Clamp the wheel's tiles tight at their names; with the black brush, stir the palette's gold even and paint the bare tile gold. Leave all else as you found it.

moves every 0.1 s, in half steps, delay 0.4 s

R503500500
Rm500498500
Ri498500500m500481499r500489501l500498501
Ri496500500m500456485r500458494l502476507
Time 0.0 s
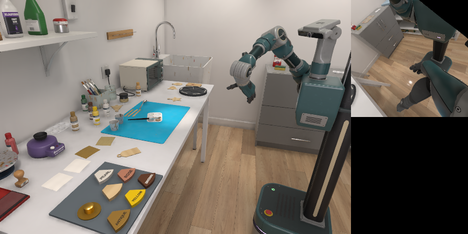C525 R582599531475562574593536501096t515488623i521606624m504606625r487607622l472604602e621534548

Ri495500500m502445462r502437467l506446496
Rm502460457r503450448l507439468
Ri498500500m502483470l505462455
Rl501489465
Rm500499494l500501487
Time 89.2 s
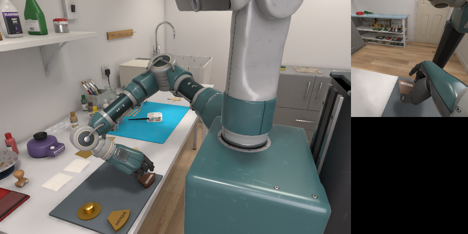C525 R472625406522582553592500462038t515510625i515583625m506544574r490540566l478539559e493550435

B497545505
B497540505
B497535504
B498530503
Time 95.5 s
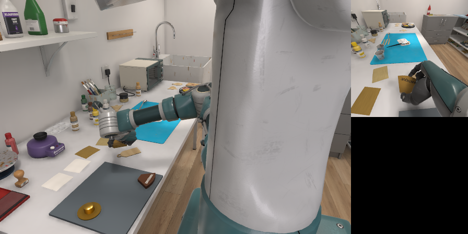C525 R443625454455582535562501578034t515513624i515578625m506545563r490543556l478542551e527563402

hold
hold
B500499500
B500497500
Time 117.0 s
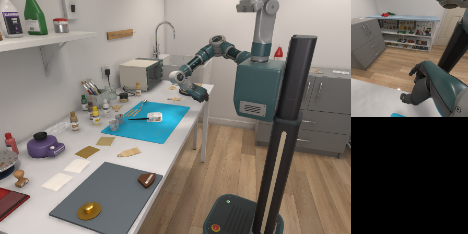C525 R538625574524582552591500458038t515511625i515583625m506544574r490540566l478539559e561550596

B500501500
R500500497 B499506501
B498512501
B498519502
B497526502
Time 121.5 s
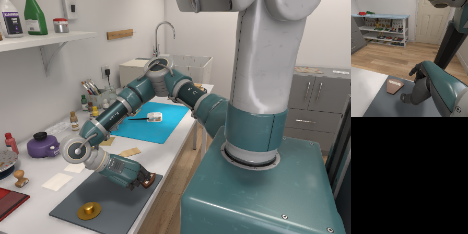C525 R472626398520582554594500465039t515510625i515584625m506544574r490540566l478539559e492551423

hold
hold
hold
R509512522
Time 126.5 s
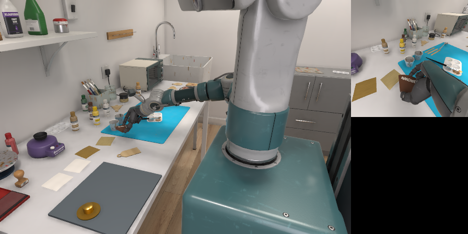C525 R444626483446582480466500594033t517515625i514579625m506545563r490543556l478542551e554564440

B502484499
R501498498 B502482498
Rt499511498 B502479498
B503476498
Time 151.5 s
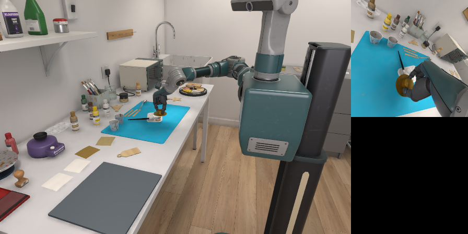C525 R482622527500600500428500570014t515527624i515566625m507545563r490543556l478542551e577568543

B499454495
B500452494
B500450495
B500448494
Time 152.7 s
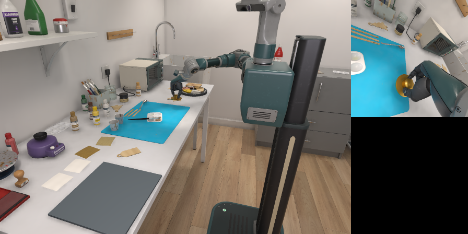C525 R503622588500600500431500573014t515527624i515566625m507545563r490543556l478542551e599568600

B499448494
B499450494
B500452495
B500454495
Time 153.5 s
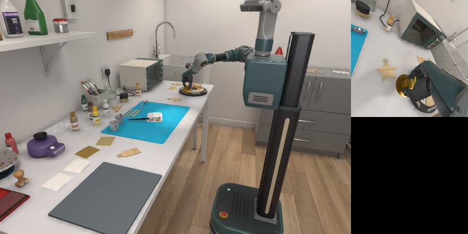C525 R522622636500600500434500575014t515527624i515566625m507545563r490543556l478542551e619568647

B500469496
B500473497
B499478498
B499482498
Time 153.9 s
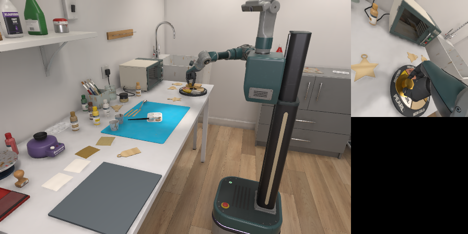C525 R529622653500600500435500576014t515527624i515566625m507545563r490543556l478542551e626568662

B500486498
B500490499
B500494500
hold
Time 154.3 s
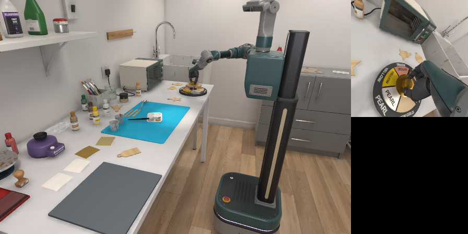C525 R534623664500600500436500577014t515527624i515566625m507545563r490543556l478542551e631568671

hold
hold
R494510501
R488522503
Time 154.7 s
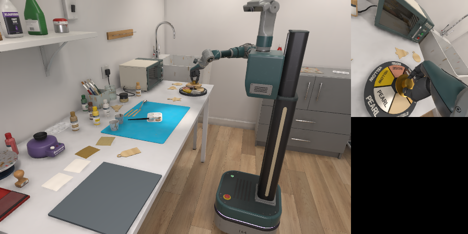C525 R536622668500600500436500577014t515527624i515566625m507545563r490543556l478542551e632568674

R489526502
R493522500
R500512497
hold
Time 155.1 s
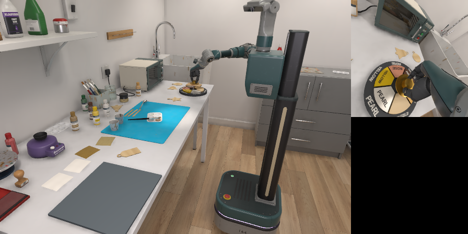C525 R535623668500600500436500577014t515527624i515566625m507545563r490543556l478542551e631568674

hold
hold
hold
R501498496
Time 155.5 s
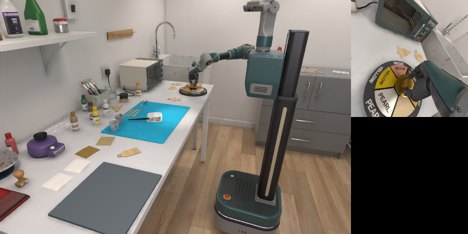C525 R534628668500600500436500577014t515527624i515566625m507545563r490543556l478542551e629569674

R500500493
R500502493
hold
R501500496
R501504496
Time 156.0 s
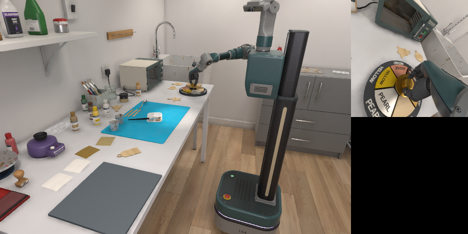C525 R534628668500600500436500577014t515527624i515566625m507545563r490543556l478542551e629569674

R502508497
R501508498
R501508498
R501498498
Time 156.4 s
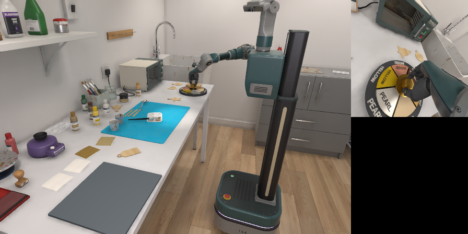C525 R534629667500600500436500577014t515527624i515566625m507545563r490543556l478542551e629570674

hold
hold
hold
hold
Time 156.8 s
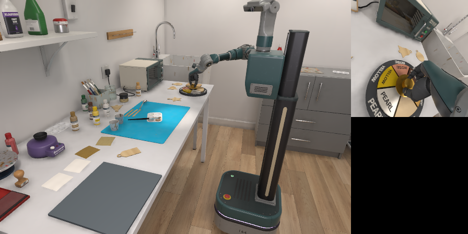C525 R534630667500600500436500577014t515527624i515566625m507545563r490543556l478542551e629570674

hold
hold
R503498500
hold
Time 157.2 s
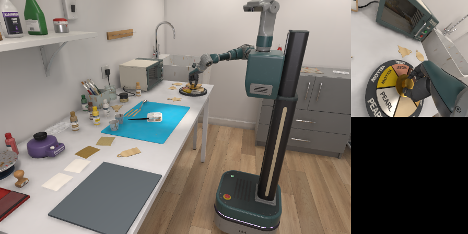C525 R534630667500600500436500577014t515527624i515566625m507545563r490543556l478542551e629570674

hold
hold
R501500498
R501504498
R501506498
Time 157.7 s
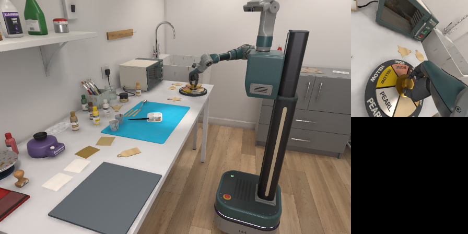C525 R534630668500600500436500577014t515527624i515566625m507545563r490543556l478542551e629570674

R500506497
R500504497
R501504498
R501506498
R501506498
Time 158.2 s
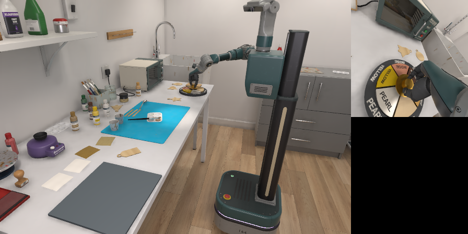C525 R534631668500600500436500577014t515527624i515566625m507545563r490543556l478542551e629570674

hold
R502502497
hold
R501498498
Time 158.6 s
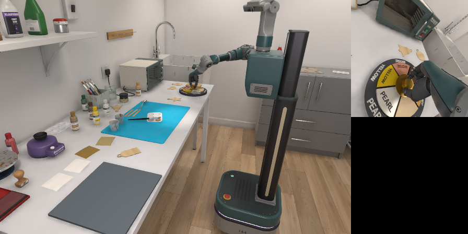C525 R534632668500600500436500577014t515527624i515566625m507545563r490543556l478542551e629570674

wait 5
R501500498500546500500
R501500498499594502500
R500500497500614500500
R501498498500614500500
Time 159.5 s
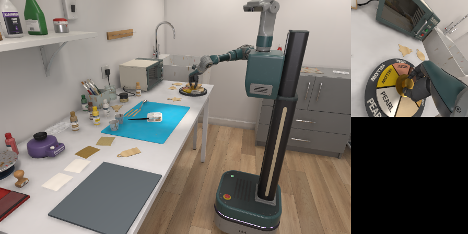C525 R534632668500600500436500577014t515527624i515566625m507545563r490543556l478542551e629570674

R502498497500614500500e402508484
R502498497500608497500e413492482
R501498496500570497500e442484487
hold
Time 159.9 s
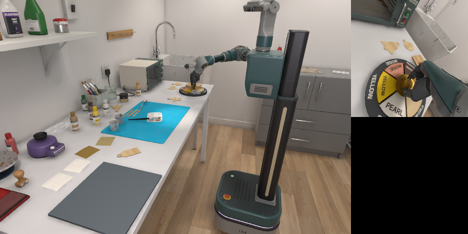C525 R534632668499600499484500599014t515527624i515566625m507545563r490543556l478542551e615573674

R502498497
hold
Rt501509498i501492498
Rt500503499i500497499
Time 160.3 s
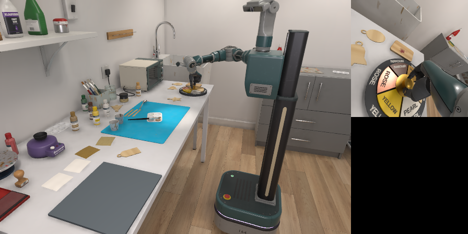C525 R534632668500600500553500585014t515527624i515566625m507545563r490543556l478542551e598572670

R501496498t500499500i500501500e496490499
Rt500499500i500501500e496488499
Rt500498500i500502500
R501496496t500498500i500502500e497486500
R501494498t500494500i500505500m500499502r500499501l500499501e500484500
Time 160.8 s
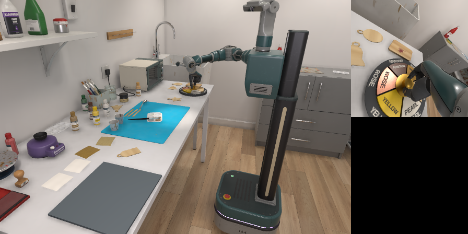C525 R534632668500600500553500585014t515527624i515567625m507545563r490543556l478542551e598572670

R501494498t500489500i500511500m500499505r500499502l500498504e497488500
R501496496t500485500i500515500m500498507r500498506l500499503e497490500
R497500488t500483500i500517500m500499507r500499504l501499505
R493502480m499500506r500497504
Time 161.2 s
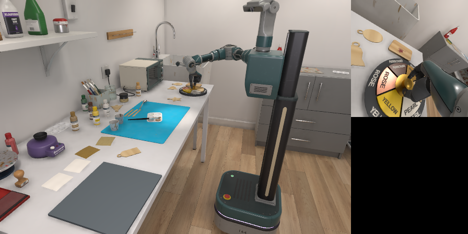C525 R534632668500600500553500585018t515524624i515569625m507545563r490543556l478542551e598569670

R491502476t500494500r500498503l501499504
R491498476r500499503l500500502
R495500484m500500501l500500502
R500504493r500501501
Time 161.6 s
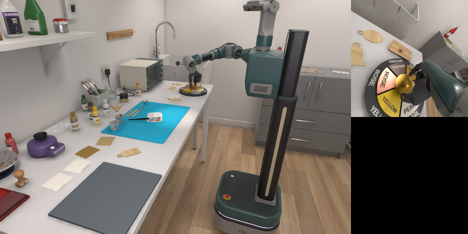C525 R534632666500600500553500585044t515506625i515588625m507543571r490541561l479540556e596567670

R501506498r500501501
R501506498r500501501
Rr500500501
hold
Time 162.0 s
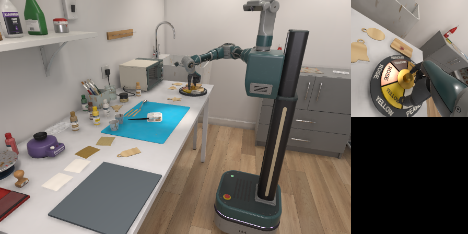C525 R532632663500600500553500585049t515503625i515591625m506543574r490539564l479539559e594567669

hold
R501500498
R501502498
R506504492
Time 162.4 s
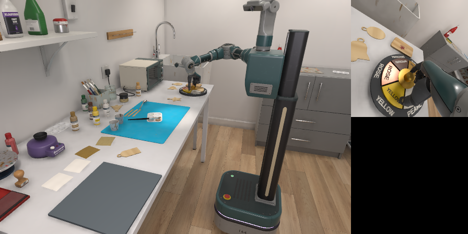C525 R532633663500600500553500585049t515503625i515591625m506543574r490540566l479539560e594568669

R516506479
R517506468
R512504461
R497504460i499496501
R485504464
R473504472i500493501
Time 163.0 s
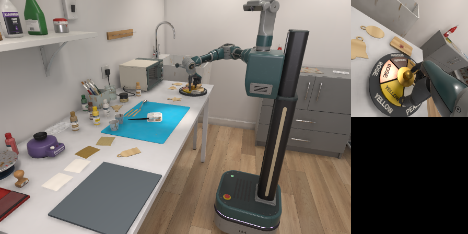C525 R534634660500600501553499585051t515503625i516593625m506543574r490540566l479539560e594568669

R466502482i501491501
R464504495i502491501
R464504508i503492501
R471504518
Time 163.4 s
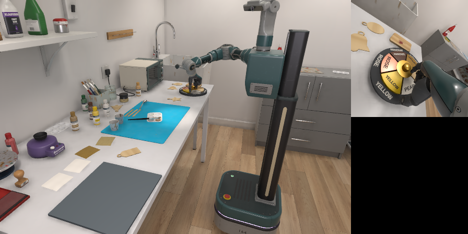C525 R532634654501600501553499585052t515503625i513596625m506543574r490540566l479539560e591569668

R480504527i503495501
R492504534i503496501
R505504536
R519504532i503500500
